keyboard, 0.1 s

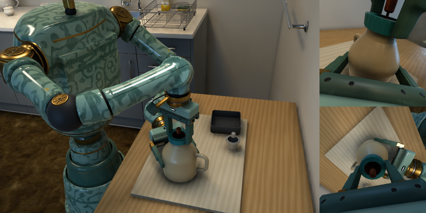R 23 539 678, 0 100 2, -76 -1 65, 61. L 21 629 682, 36 26 -90, -93 0 -37, 107. Base. Camera 699, -3 54 84, 100 6 0

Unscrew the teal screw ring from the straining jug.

R> q12 x13 L> x14
